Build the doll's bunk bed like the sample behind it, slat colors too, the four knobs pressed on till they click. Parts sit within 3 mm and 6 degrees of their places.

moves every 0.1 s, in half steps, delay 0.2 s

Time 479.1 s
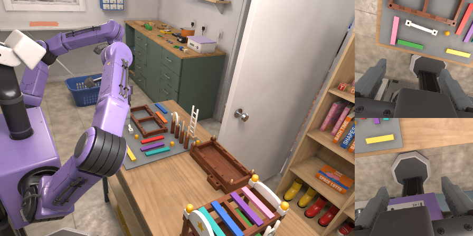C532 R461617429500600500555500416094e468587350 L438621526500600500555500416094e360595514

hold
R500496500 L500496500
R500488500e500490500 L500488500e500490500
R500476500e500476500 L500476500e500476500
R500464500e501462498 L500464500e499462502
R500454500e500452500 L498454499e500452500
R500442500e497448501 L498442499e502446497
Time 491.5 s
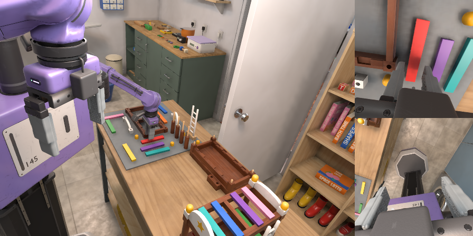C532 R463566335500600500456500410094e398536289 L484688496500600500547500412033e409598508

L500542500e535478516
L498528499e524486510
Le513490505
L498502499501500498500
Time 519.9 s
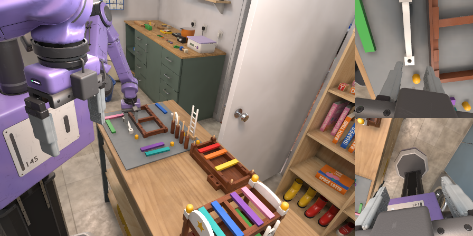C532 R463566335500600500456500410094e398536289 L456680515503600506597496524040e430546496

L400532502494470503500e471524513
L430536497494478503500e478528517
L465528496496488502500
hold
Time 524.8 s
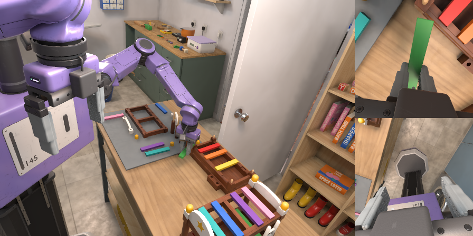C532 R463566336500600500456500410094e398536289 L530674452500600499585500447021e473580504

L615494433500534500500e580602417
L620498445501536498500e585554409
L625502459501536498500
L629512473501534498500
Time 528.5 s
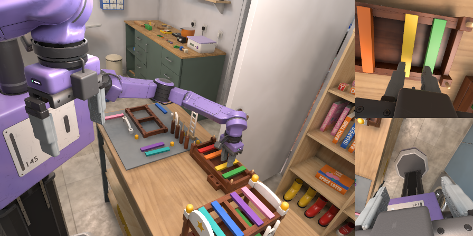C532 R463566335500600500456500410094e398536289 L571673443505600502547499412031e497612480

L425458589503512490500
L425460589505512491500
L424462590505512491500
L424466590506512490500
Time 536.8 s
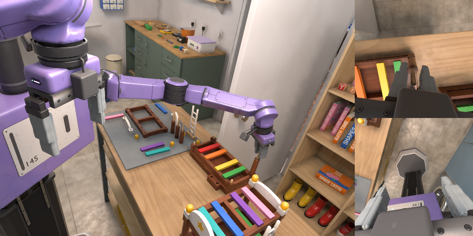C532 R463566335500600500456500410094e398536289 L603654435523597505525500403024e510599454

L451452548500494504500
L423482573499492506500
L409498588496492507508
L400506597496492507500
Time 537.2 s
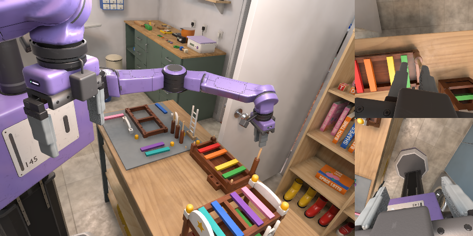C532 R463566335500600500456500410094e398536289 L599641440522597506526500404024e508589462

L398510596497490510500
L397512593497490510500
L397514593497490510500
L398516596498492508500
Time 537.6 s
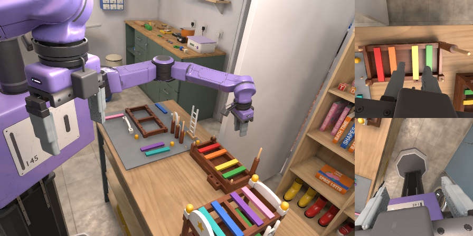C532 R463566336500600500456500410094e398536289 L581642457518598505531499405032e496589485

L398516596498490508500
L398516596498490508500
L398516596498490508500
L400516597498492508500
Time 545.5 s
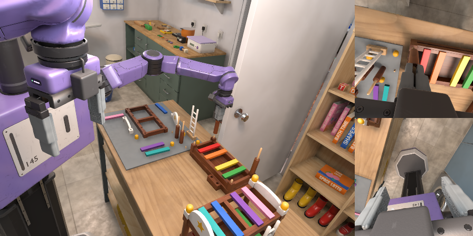C532 R463566335500600500456500410094e398536289 L567650493501600500551499414007e484589498

L500514500
L500522500
L500524500
L499520502
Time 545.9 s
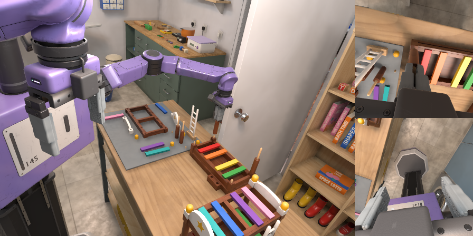C532 R463566335500600500456500410094e398536289 L567652493500600500551500414007e484589498

L499518502
L498520499
L500520500502500501500
L500516500
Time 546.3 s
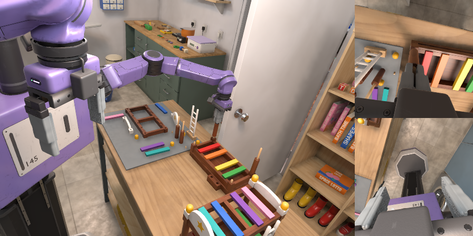C532 R463566335500600500456500410094e398536289 L567656493500600500551499414007e484589498

L500508500
hold
hold
hold
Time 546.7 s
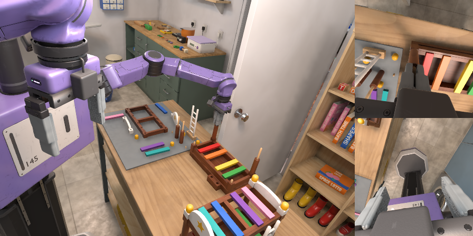C532 R463566335500600500456500410094e398536289 L567658493500600500551500414007e485590497

L500500500500500500517
hold
hold
hold
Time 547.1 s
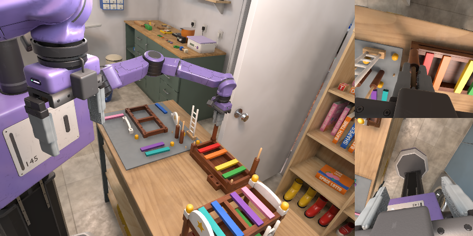C532 R463566335500600500456500410094e398536289 L567658493500600500551500414024e484590497

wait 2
Le503486495
hold
Le504474493
Le505470491
Le507462488
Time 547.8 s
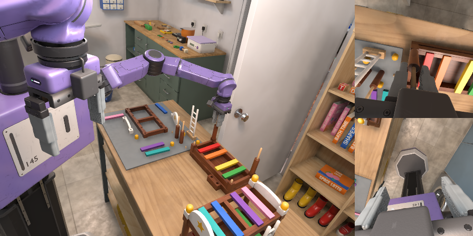C532 R463566335500600500456500410094e398536289 L567658493500600500551500414024e485588497

Le511464485
Le510462483
Le512462479
L500494500e510460478
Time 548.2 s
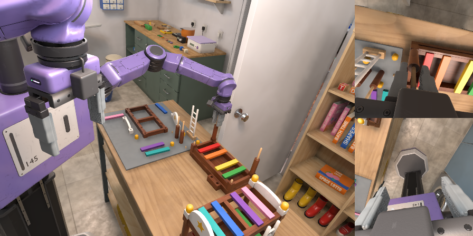C532 R463566335500600500456500410094e398536289 L567658493500600500551500414024e486582495

L500478500e504468486
L498454499e494470494
L498424499
L493412500500498500500
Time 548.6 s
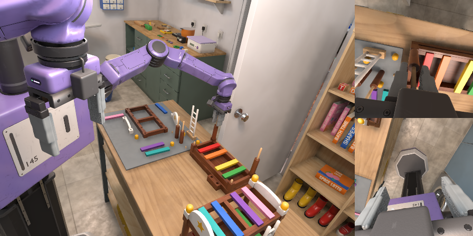C532 R463566335500600500456500410094e398536289 L567657493500600500551500414024e488576492

L472428505500494500500
L450462503499492502500e454458520
L428496504499490502500e456420493
L418514510499486502500e466388455
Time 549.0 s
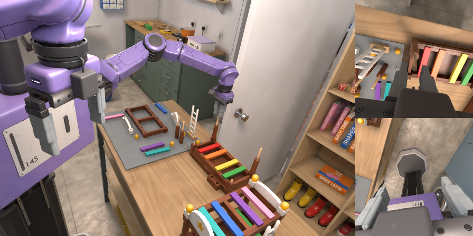C532 R463566335500600500456500410094e398536289 L566644493500600500552500415024e484570493

L406524515502482501508e471382435
L394530515502480501500e473400431
L384540516500478500500e476420438
L381550519499478502500e481442450
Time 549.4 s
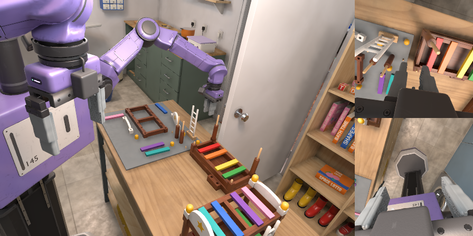C532 R463566336500600500456500410094e398536289 L552645495500600500558500419032e477554488

L395554518499480502500e487464467
L424552511499484502500e496486486
L456542504
L481526501
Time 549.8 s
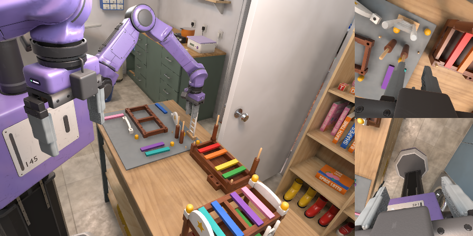C532 R463566335500600500456500410094e398536289 L532653498500600500568500427032e473542479

L494510499500498500500
hold
hold
hold
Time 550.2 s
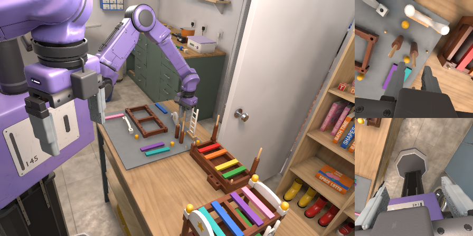C532 R463566335500600500456500410094e398536289 L526659499500600500571500430032e473542479

L502512501
L502526501
L502542501
L500550500
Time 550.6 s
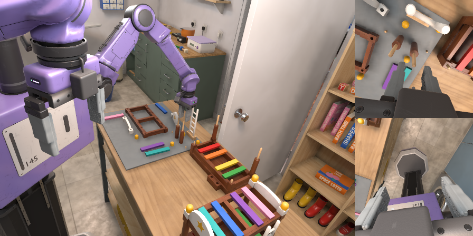C532 R463566335500600500456500410094e398536289 L526659499500600500572500430032e473542479

L500556500e519536523
L500556500e519536523
L501548498e518532517
L500538500e516526512
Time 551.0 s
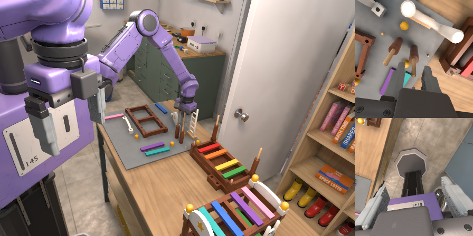C532 R463566335500600500456500410094e398536289 L527667499500600500572500430032e476547482

L500522500
L498510499
hold
L498500499500500500468
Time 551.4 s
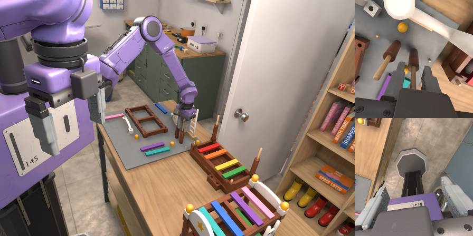C532 R463566335500600500456500410094e398536289 L527675499500600500572500430032e479552485

hold
hold
hold
hold
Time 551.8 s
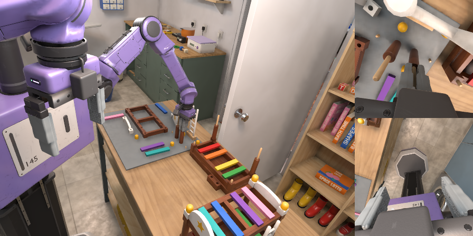C532 R463566335500600500456500410094e398536289 L526675499500600500572500430007e479552485

hold
L500492500
L500484500
L500468500
L499458495
L493452473502502501500
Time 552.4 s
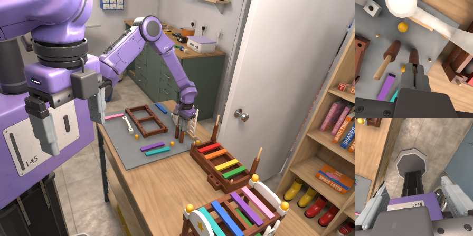C532 R463566335500600500456500410094e398536289 L527674499500600500572500430007e478551485

L484456447502506501500
L485460415500508500500e489454452
L491464393499508502500e494456446
L515466386499508502500e508468442
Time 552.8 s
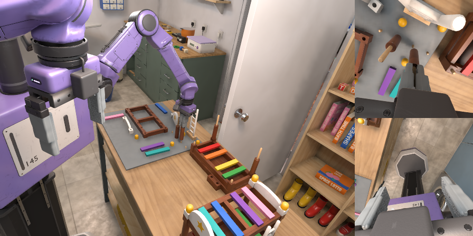C532 R463566335500600500456500410094e398536289 L526666495500600501571500429007e475545481

L539470389499510502500e518482448
L567472400498510499500
L583474409498510499500e535512476
L594474418498508499500
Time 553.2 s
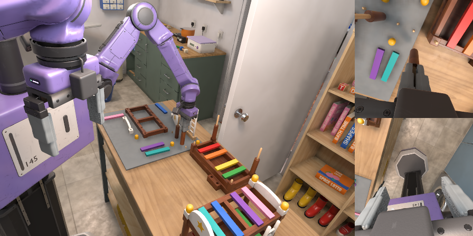C532 R463566335500600500456500410094e398536289 L527660476500600501567501426007e476539471

L596476419498508499500
L594476418498510499500e547534483
L591476414498510499500
L587478410498510499500
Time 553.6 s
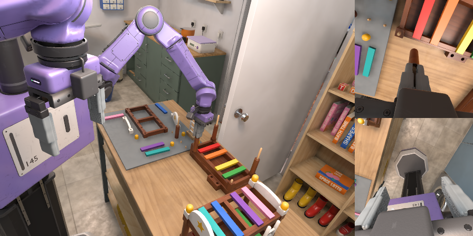C532 R463566335500600500456500410094e398536289 L542656460499600500563501422007e483542466

L584478408499508497500e549538464
L580480403499508497500e549538452
L574482400501508498500
L571486398500510500500
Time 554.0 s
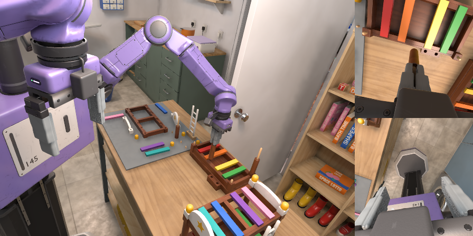C532 R463566335500600500456500410094e398536289 L558652444499600500558500418007e491548461

L565492399498510499500
L552502419498508499500
L535512444e525540468
L518512473
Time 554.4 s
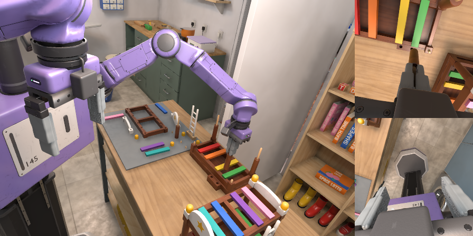C532 R463566335500600500456500410094e398536289 L571649426499600500553501415007e500556449

hold
hold
hold
L500498500500502500500
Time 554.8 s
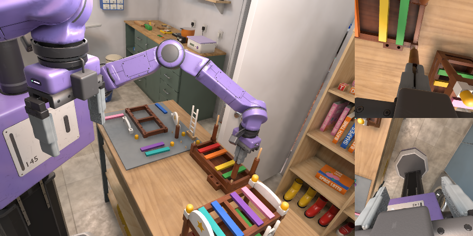C532 R463566335500600500456500410094e398536289 L575651419500600500552500414007e503561445

L500500500
hold
L499502502
L499512502
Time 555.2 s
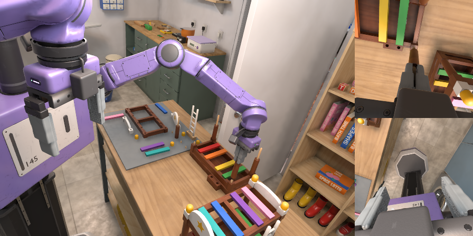C532 R463566335500600500456500410094e398536289 L575651419500600500551500414007e503561445

L500522500
L500526500
L501520498
L500520500
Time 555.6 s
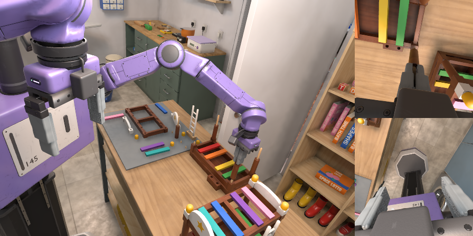C532 R463566335500600500456500410094e398536289 L575652419500600500551500414007e504562445

L498520499
L500518500
L500516500
hold
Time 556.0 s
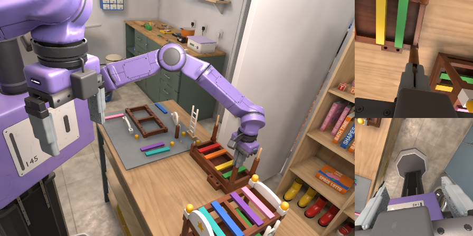C532 R463566335500600500456500410094e398536289 L575656419500600500551500414007e505564445

hold
hold
L500500500500500500517
hold
